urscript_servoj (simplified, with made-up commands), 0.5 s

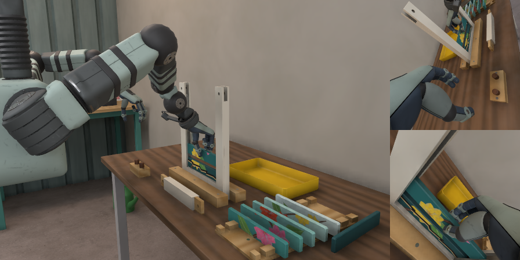R joints 122 -1 55 91 55 6 1, 558 8 117, 1 -1 -100, 100 0 1, 6, tips 13 30 105, 20 48 105, 6 48 106, -9 34 50. L joints 170 70 21 114 50 -27 -88, 435 319 197, -1 0 -100, -71 70 1, 52, tips 13 -7 104, 19 -72 105, 6 -71 105, -8 -34 55. Torso joints 597. Base. Camera 23 -905 422, 47 85 -21, 87 -49 -3
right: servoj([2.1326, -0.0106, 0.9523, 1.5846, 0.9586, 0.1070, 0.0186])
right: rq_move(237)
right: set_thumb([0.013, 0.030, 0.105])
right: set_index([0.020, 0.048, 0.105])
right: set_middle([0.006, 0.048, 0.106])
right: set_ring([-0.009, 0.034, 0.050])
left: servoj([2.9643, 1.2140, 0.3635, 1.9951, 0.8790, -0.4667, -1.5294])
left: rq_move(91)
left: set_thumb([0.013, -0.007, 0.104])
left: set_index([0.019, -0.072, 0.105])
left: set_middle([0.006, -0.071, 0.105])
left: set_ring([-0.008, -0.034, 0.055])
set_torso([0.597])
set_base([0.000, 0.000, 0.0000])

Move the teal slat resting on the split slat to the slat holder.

right: servoj([2.3495, 0.0171, 1.0396, 1.5034, 1.0525, -0.1509, -0.0800])
right: rq_move(255)
right: set_thumb([0.014, 0.039, 0.102])
right: set_index([0.019, 0.043, 0.104])
right: set_middle([0.005, 0.043, 0.104])
right: set_ring([-0.009, 0.035, 0.048])
left: servoj([2.9642, 1.2156, 0.3625, 1.9962, 0.8788, -0.4648, -1.5302])
left: set_middle([0.006, -0.072, 0.105])
set_base([0.000, 0.000, 0.0002])
